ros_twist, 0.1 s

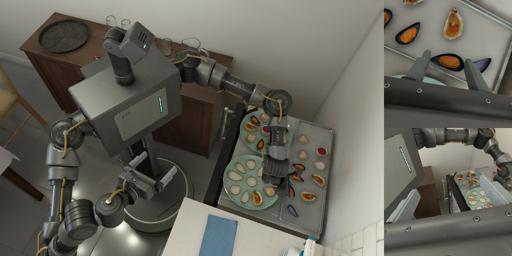R 350 -79 420, -28 93 -24, 93 33 17, 110. L 651 385 25, 43 43 -80, 71 -71 0, 61. Base. Camera 731 -246 1256, -42 34 -84, 62 78 0

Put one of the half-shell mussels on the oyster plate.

right_twist: {linear: {x: 0.000, y: 0.000, z: 0.000}, angular: {x: 0.00, y: 0.00, z: 0.00}}
right_gripper: {position: 0.110}
left_twist: {linear: {x: -0.142, y: -0.185, z: 0.046}, angular: {x: 0.00, y: 0.02, z: -0.34}}
left_gripper: {position: 0.057}
cmd_vel: {linear: {x: 0.000, y: 0.000}, angular: {z: 0.00}}
